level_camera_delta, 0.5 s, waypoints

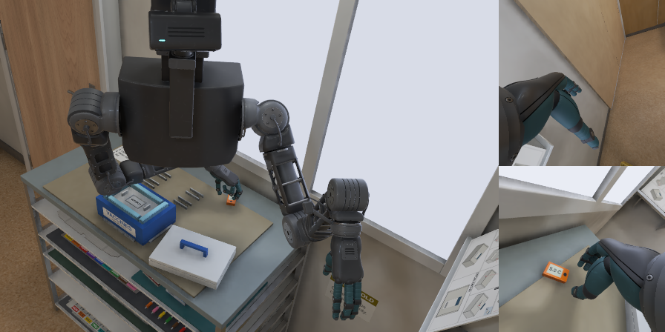R 41 1192 1378, 2 100 -1, 96 -2 -27, 45, tips 15 17 124, 24 77 126, 6 77 125, -10 41 66. L 272 824 650, 0 100 0, -9 0 100, 96, tips 15 12 123, 21 -106 124, 4 -106 125, -13 -107 122. Base. Camera 1270, 6 60 79, 99 -11 0

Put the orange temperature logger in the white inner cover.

R520520538502483502499t500500500i500500500m500500500r500500500 L500501500 B500500500
